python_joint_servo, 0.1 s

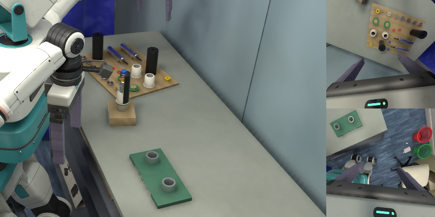R joints 142 62 -97 116 -50 113 -120, 300 -279 1152, 0 0 -100, 0 -100 0, 128. L joints 134 80 -109 64 -104 107 -137, 381 696 1077, 9 18 -98, -91 42 -1, 128. Torso joints 332. Base. Camera 557 -1139 1864, -4 83 -56, 99 11 10
right.servo_j([2.472, 1.090, -1.700, 2.019, -0.872, 1.973, -2.093])
right.gripper.move(0.128)
left.servo_j([2.347, 1.394, -1.901, 1.111, -1.808, 1.864, -2.383])
left.gripper.move(0.128)
torso.move(0.332)
base.move(0.000, 0.000, 0.000)

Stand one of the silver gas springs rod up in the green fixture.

right.servo_j([2.472, 1.089, -1.700, 2.018, -0.873, 1.973, -2.093])
left.servo_j([2.392, 1.477, -1.868, 1.070, -1.908, 1.890, -2.524])
